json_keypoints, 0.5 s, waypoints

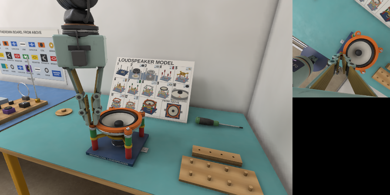R 471 -271 136, 0 0 -100, 44 -90 0, 10. Camera 95 -565 375, 89 27 -36, 30 -95 2
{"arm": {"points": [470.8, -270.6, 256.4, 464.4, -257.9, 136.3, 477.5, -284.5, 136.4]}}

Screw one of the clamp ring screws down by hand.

{"arm": {"points": [470.0, -271.6, 255.3, 474.4, -258.7, 135.3, 464.9, -283.7, 135.3]}}
